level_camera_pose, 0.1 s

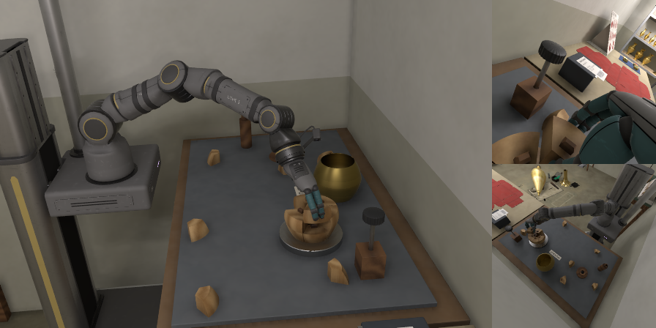R 122 571 871, 26 97 -1, 14 -4 -99, 38, tips 13 13 105, 18 64 105, 4 64 105. Base. Camera 694, -2 46 89, 100 5 0
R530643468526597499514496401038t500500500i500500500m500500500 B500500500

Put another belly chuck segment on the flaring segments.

R530646469526597499514496401024t501512499i500492499m500495499
